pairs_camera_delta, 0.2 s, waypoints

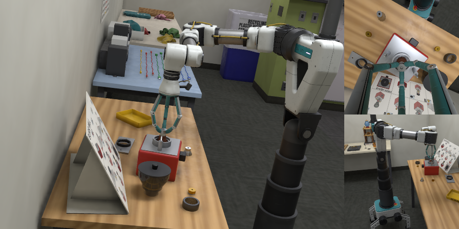R -32 58 1640, -14 93 33, -2 33 -94, 18, tips 0 -15 198, 14 7 198, -14 8 199. Base. Camera 772, 14 -93 -33

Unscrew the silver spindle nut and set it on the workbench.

position x=-1 y=-1 z=-1 rotation rx=+5.6 ry=-37.3 rz=-13.3 grip=+9 thumb thumb_x=+0 thumb_y=+27 thumb_z=-11 index index_x=-34 index_y=-17 index_z=-17 middle middle_x=+34 middle_y=-22 middle_z=-18 | base forward=+0 left=+0 turn_left=+0.0
